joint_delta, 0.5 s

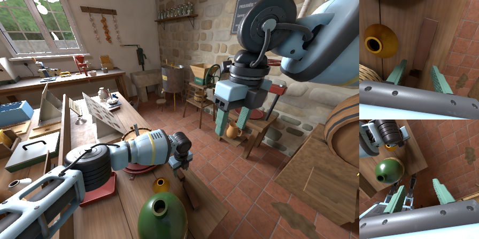R joints 137 34 -87 103 -64 102 49, 418 -135 441, 0 0 -100, 40 -92 0, 62. L joints 94 3 -97 63 80 -77 96, 531 -5 61, 0 0 -100, 57 -82 -1, 56. Torso joints 461. Base. Camera 168 0 636, 83 0 -56, 0 -100 0

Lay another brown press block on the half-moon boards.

R499500500500500499500500 L480486479463502533480500 B500500500
